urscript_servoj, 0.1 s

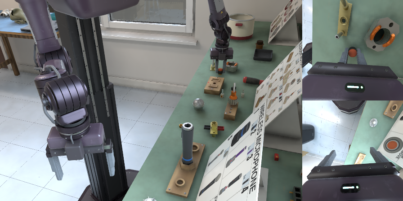R joints -5 -7 23 112 -16 -105 32, 392 -318 1011, 0 0 -100, 64 77 0, 110. L joints 16 71 -119 48 12 23 55, 77 670 804, 0 0 -100, 75 66 0, 25. Torso joints 946. Base. Camera 867 -514 1491, -64 56 -52, 68 73 -6
servoj([-0.0874, -0.1227, 0.3970, 1.9553, -0.2814, -1.8383, 0.5643]) # right
rq_move(0) # right
servoj([0.2856, 1.2339, -2.0750, 0.8330, 0.2148, 0.3985, 0.9645]) # left
rq_move(197) # left
set_torso([0.946])
set_base([0.000, 0.000, 0.0000])

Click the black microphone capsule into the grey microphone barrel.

servoj([0.3023, 1.2553, -2.0809, 0.8618, 0.2056, 0.3941, 0.9512]) # left
rq_move(213) # left
